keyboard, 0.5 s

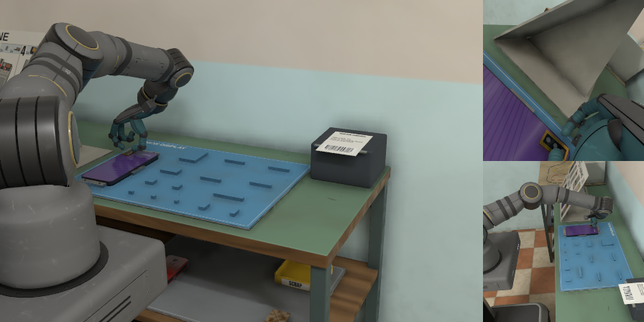R -254 439 1196, -6 100 -5, -90 -3 43, 10, tips 15 24 91, 15 56 92, 6 37 62. Base. Camera 1278, -1 36 93, 100 3 0

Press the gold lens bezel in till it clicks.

> d1 s1 i2 e1 l2 x2 thumb 0 2 0 index 0 -3 0
